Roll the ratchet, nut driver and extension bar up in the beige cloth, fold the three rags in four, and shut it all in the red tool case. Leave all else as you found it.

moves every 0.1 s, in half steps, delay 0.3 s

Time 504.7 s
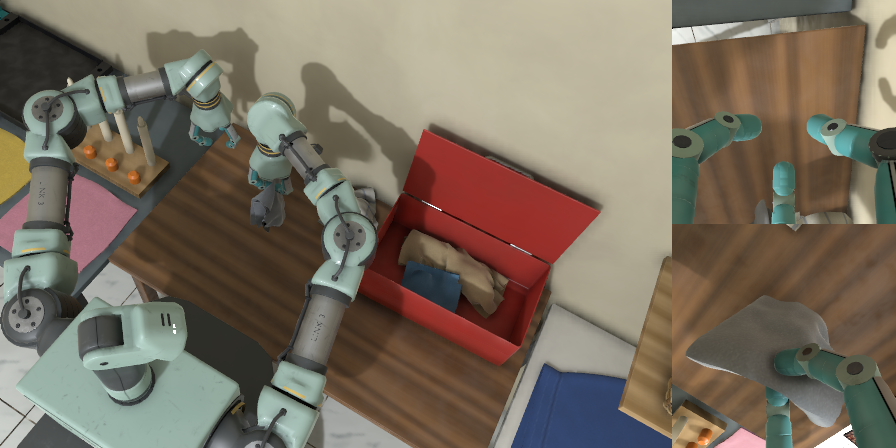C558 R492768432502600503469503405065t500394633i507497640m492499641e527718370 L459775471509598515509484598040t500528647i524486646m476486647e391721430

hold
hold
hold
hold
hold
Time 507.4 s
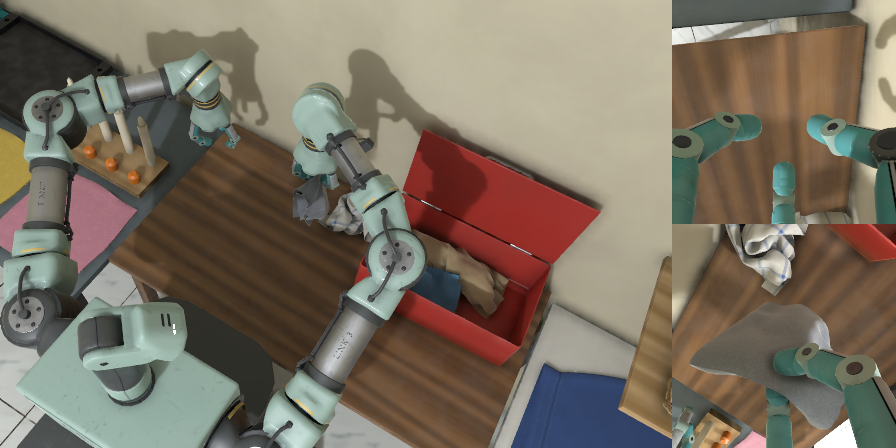C558 R520743421507599512460514410064t500395633i507496640m492499641e546703353 L459775471509598515509484598040t500528647i524486646m476486647e391721430

R600468450503504498500
R602476449
R602484449502502499500
R604492448502502499500
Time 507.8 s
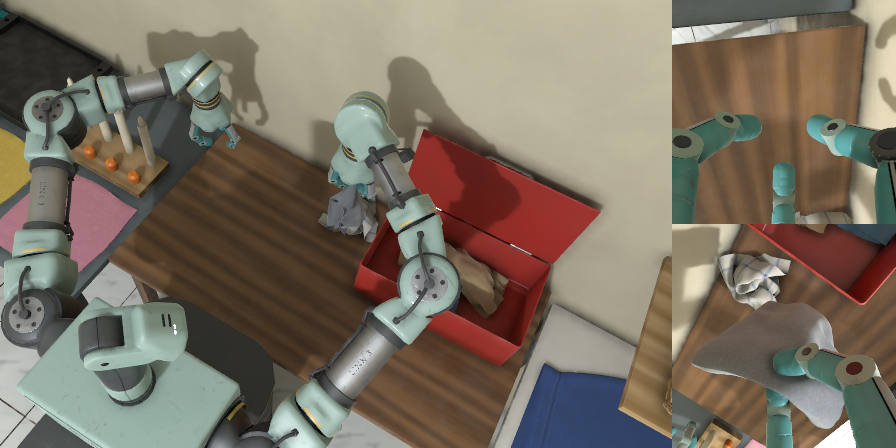C558 R537738413508599515457517411064t500395633i507496640m492499641e557702342 L459775471509598515509484598040t500528647i524486646m476486647e391721430

R603494446
R603496446502502499500
R603498446
R603498446501504497500
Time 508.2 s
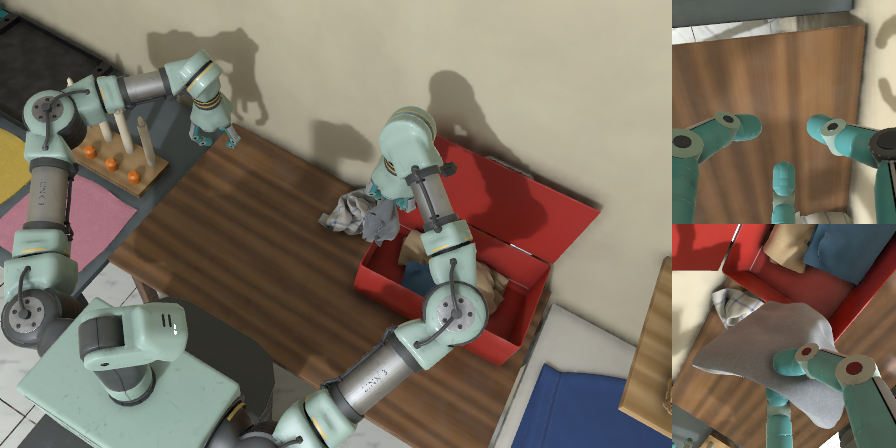C558 R555736405509598516456518412064t500395633i507496640m492499641e566704332 L459775471509598515509484598040t500528647i524486646m476486647e391721430

R603498446
R603496446502502499500
R600498445
R600498445502502499500
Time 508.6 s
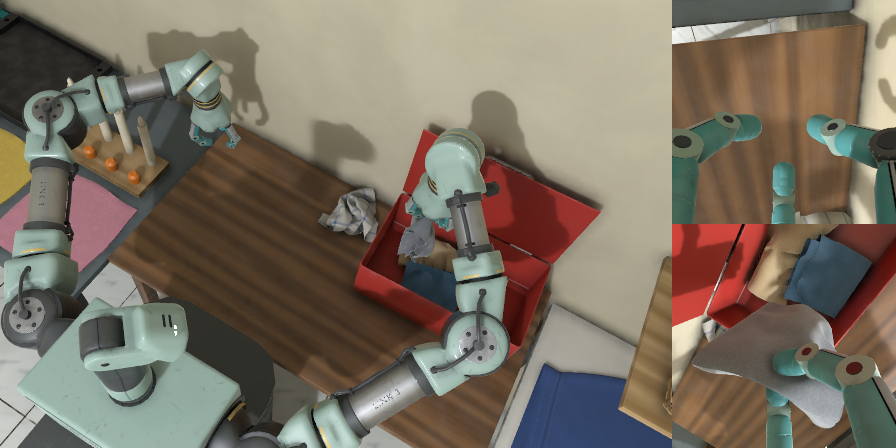C558 R573736396510598516455519413064t500395633i507496640m492499641e573707322 L460775471509598515509484598040t500528647i524486646m476486647e391721430

R601498447
R601500447501502497500
R599506448
R597514447502502499500
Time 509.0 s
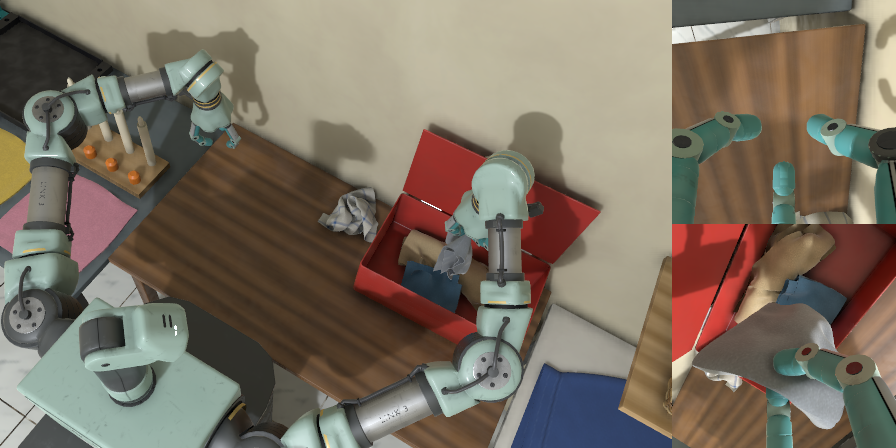C558 R591736387510598517454520413064t500395633i507496640m492499641e577711315 L460775471509598515509484598040t500528647i524486646m476486647e391721430

R593528449
R588542452
R575558458
R560572464
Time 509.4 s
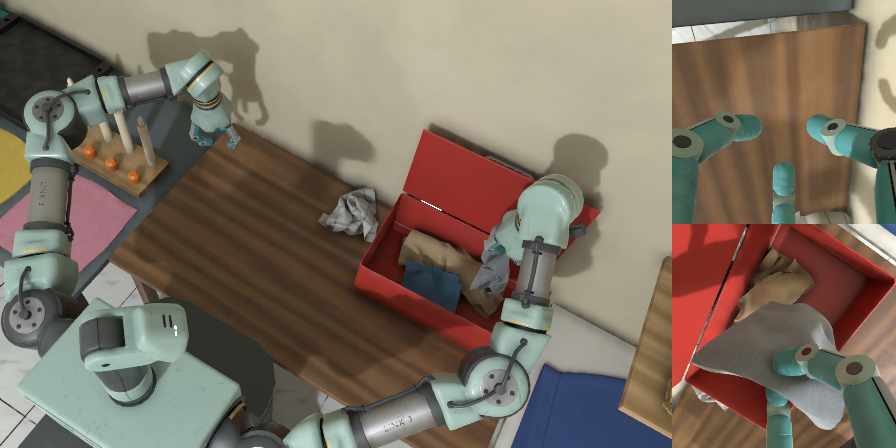C558 R609738378510598518453520414064t500395633i507496640m492499641e580715311 L460775471509598515509484598040t500528647i524486646m476486647e391721430

R545586473
R532596479e516560472
R523594484
R517584485
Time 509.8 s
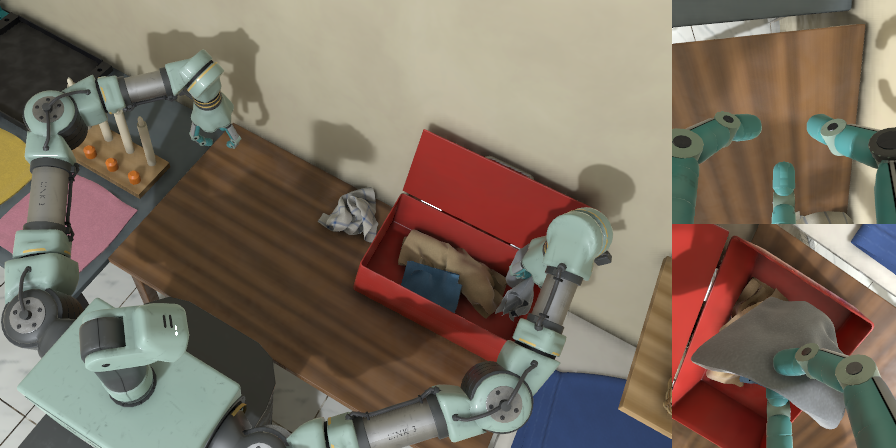C558 R621750372510598518453520414064t500395633i507496640m492499641e583724307 L460775471509598515509484598040t500528647i524486646m476486647e391721430

R511564491
R506542494
R502520496
R498506497
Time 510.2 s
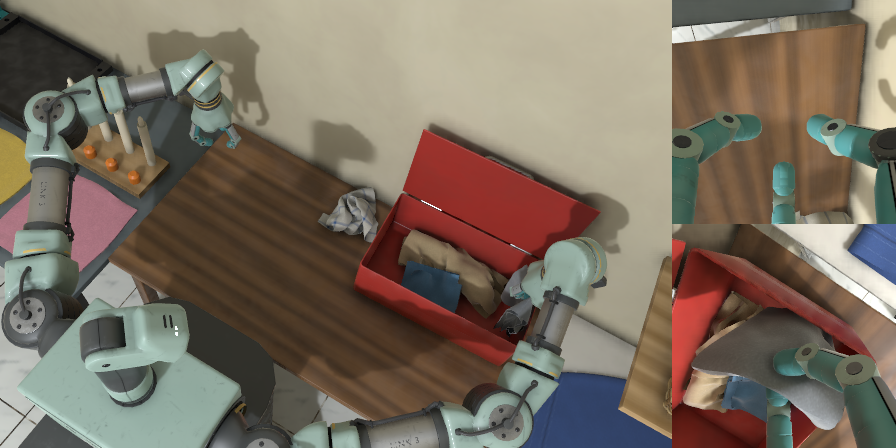C558 R625766370510598518454521414064t500395633i507496640m492499641e585733302 L460775471509598515509484598040t500528647i524486646m476486647e391721430

hold
hold
hold
hold
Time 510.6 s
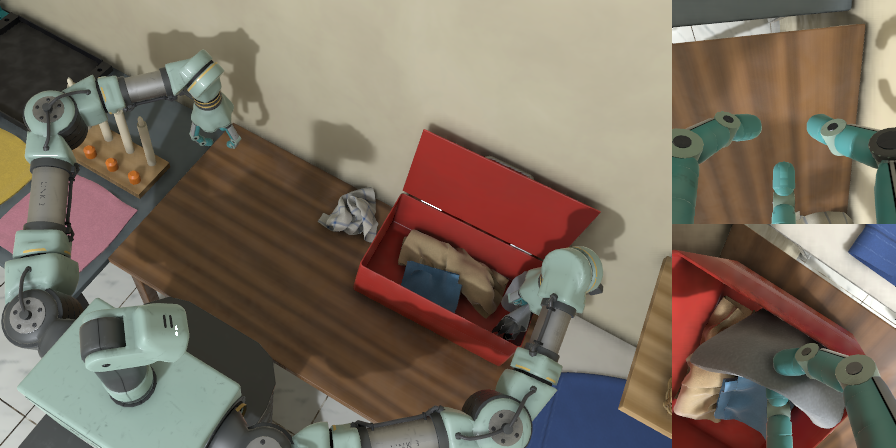C558 R625769370510598518453521414064t500395633i507496640m492499641e586734301 L460775471509598515509484598040t500528647i524486646m476486647e391721430

hold
R496496500
R494494501
hold
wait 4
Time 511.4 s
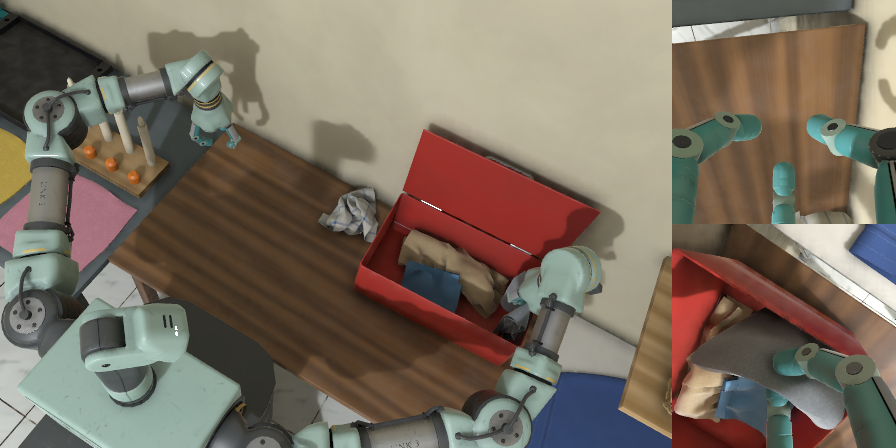C558 R625769370510598518453521414064t500395633i507496640m492499641e585734301 L460775471509598515509484598040t500528647i524486646m476486647e391721430

hold
hold
hold
hold
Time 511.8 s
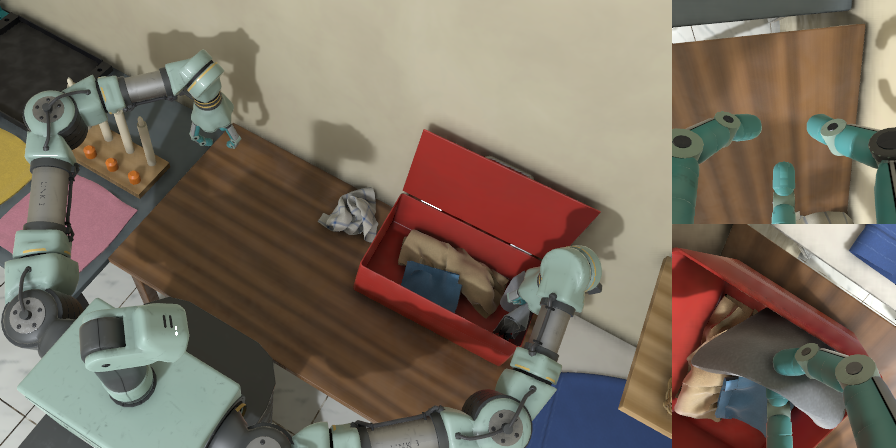C558 R625769370510598518453521414064t500395633i507496640m492499641e585734301 L460775471509598515509484598040t500528647i524486646m476486647e391721430

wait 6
R452542521492500491500
R408588545486502480500
R370624563479504473500 L497498499
R362624565477504469500
R381600554475504470500
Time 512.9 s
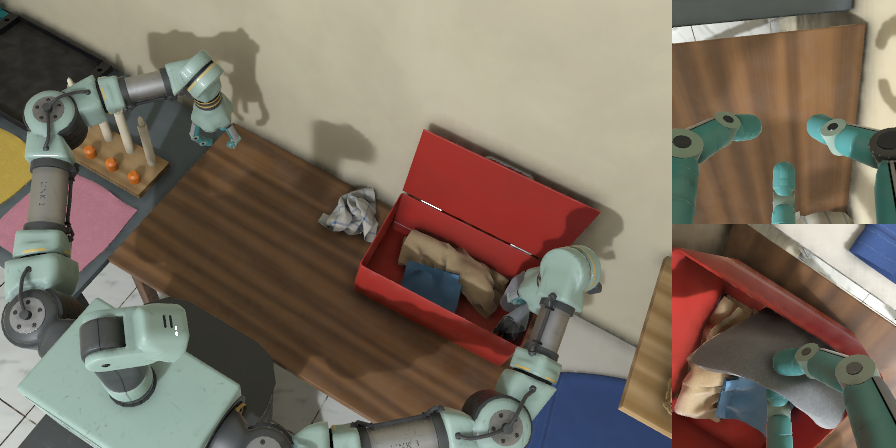C558 R622772372513598516454520414064t500395633i507496640m492499641e586737301 L460775471509598515509484598040t500528647i524486646m476486647e391721430

R410570537476504472500
R448536519483504480500
R476514507
hold
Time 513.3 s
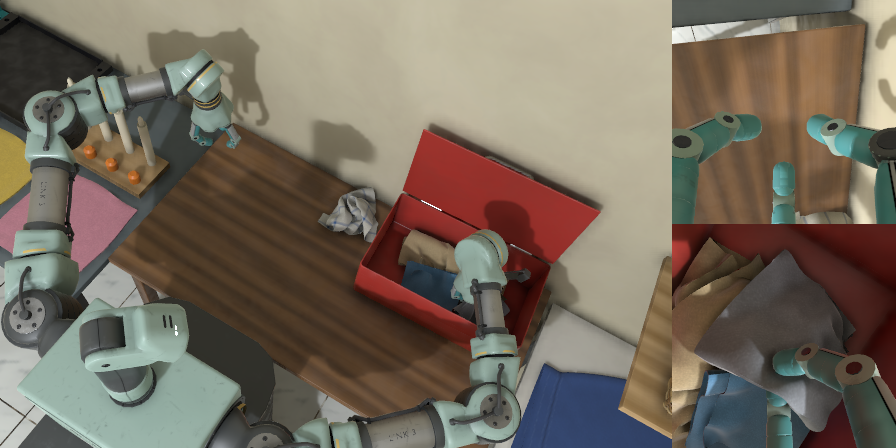C558 R601793382531595502455516412065t500395633i507496640m492499641e584743312 L460775471509598515509484598040t500528647i524486646m476486647e391721430

hold
hold
hold
hold
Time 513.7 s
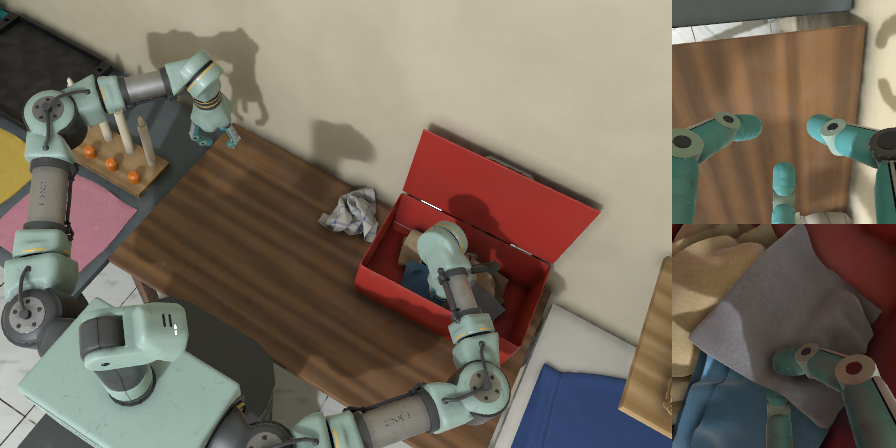C558 R597796383537593496455514412065t500395633i507496640m492499641e583743315 L460775471509598515509484598040t500528647i524486646m476486647e391721430

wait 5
Ri509513506m490511505
Ri508513506m491511505
Ri509512505m490510504
Ri510508503m491506503
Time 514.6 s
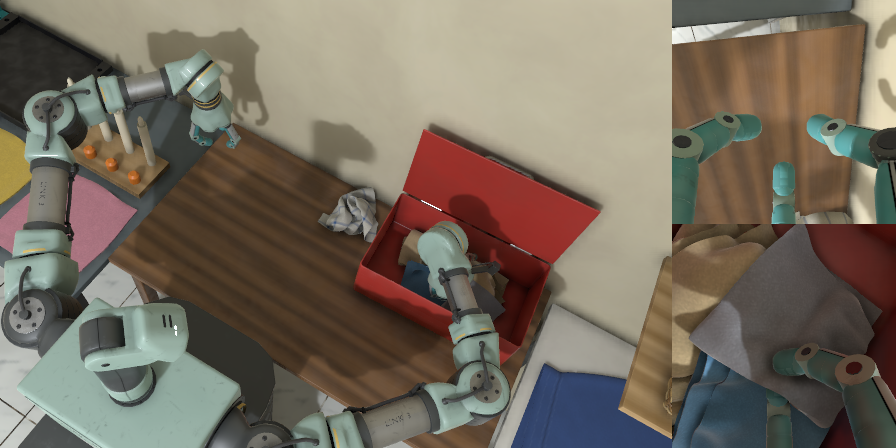C558 R597796383537593496455514412065t500395633i507496640m492500641e582743315 L460775471509598515509484598040t500528647i524486646m476486647e391721430

hold
hold
hold
Ri501500500
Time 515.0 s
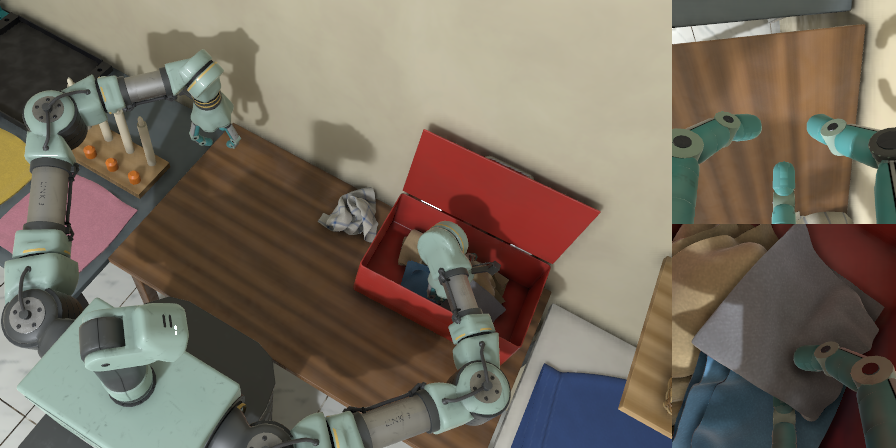C558 R597796383537593496455514412083t500395633i518511646m481511646e583743315 L460775471509598515509484598040t500528647i524486646m476486647e391721430

Rt500499501
hold
Rt500498499
Rt500498498
Rt500497498
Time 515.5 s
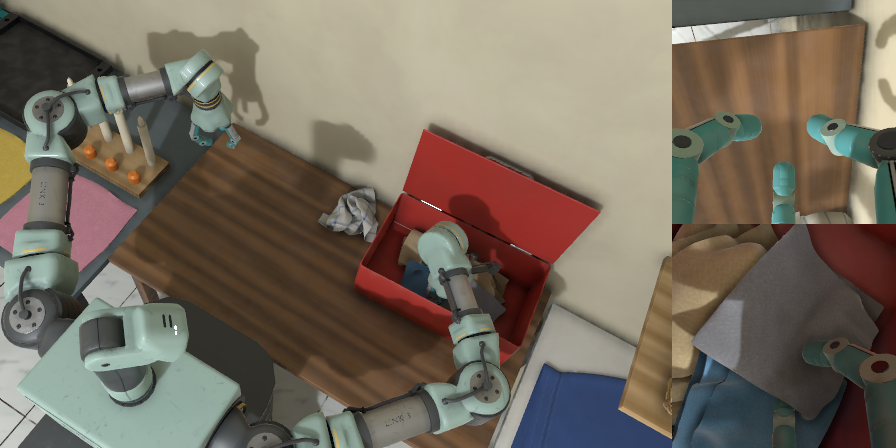C558 R597796383537593496455514412088t500394633i521512646m479513647e583743315 L460775471509598515509484598040t500528647i524486646m476486647e391721430

Rt500497498
hold
R499498498t500501500
Rt500502501
Rt500501500
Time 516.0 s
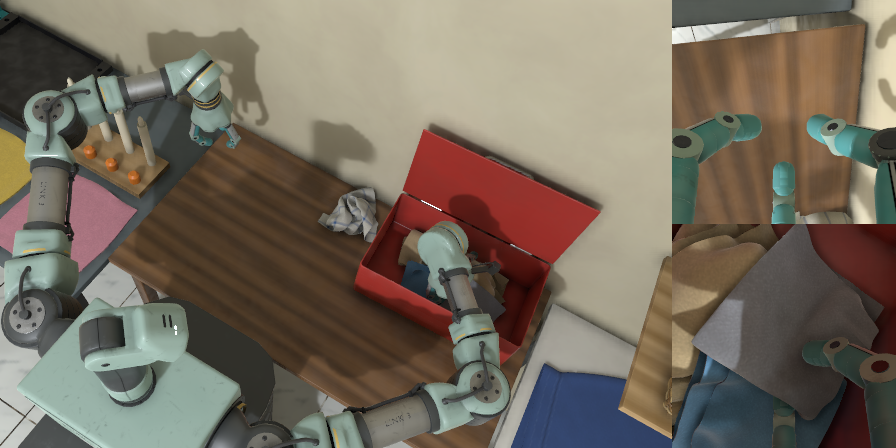C558 R597796383537593496455514412090t500390630i521512646m479513647e583743315 L460775471509598515509484598040t500528647i524486646m476486647e391721430

Rt500498499
Rt500499500
Rt500499500
Rt500502501
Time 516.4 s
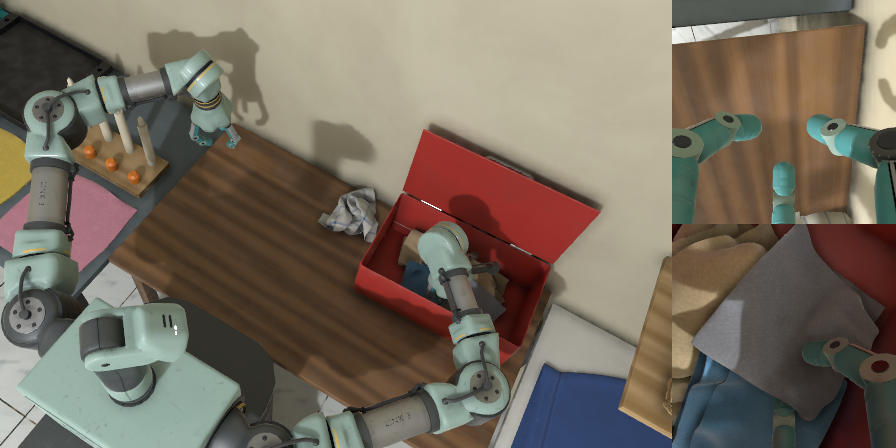C558 R597796383537593496455514412089t500391630i521512646m479513647e583743315 L460775471509598515509484598040t500528647i524486646m476486647e391721430

R497496499
R492496502t500501500
R482492508t500498499
R469488514
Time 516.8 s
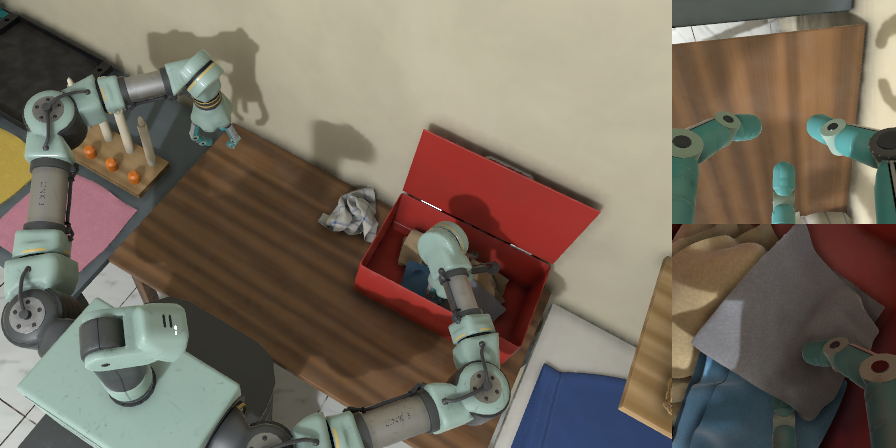C558 R597796383537593496455514412089t500392631i521512646m479513647e583743315 L460775471509598515509484598040t500528647i524486646m476486647e391721430

R460482519
R457474521t500501501
R459462522
R466452518501500502500
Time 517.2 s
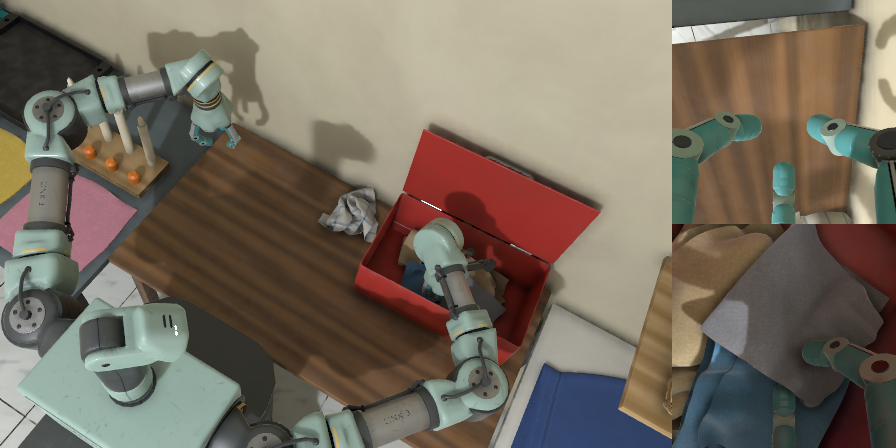C558 R593795386537593496455514412090t500390630i521512646m479513647e582742318 L460775471509598515509484598040t500528647i524486646m476486647e391721430

R477444512
R483438507502500503500
R489434504502498503500
R488430503503498505500
